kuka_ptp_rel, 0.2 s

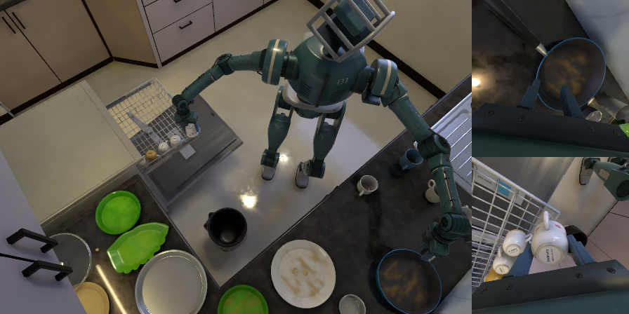R joints -34 43 38 78 67 -78 -46, 191 -595 709, 12 18 -98, -14 98 17, 65. L joints 74 47 -55 48 65 -83 -102, 620 499 970, 28 6 -96, 95 -13 27, 40. Torso joints 404. Base. Camera 963 -141 2158, -42 -11 -90, -25 97 0

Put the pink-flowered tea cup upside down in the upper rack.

R: PTP_REL {A1 -0.64, A2 1.48, A3 -0.55, A4 -4.08, A5 -3.88, A6 3.41, A7 -2.11}
R: GRIP(54.8)
